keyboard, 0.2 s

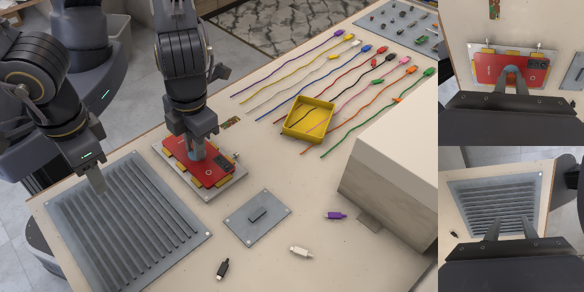R -237 469 358, 0 100 0, -64 0 77, 46. L -72 533 469, 0 100 0, 64 0 -77, 18. Camera 1372, -3 75 67, 100 5 0

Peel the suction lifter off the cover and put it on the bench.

L> w1 k2 l2 x18
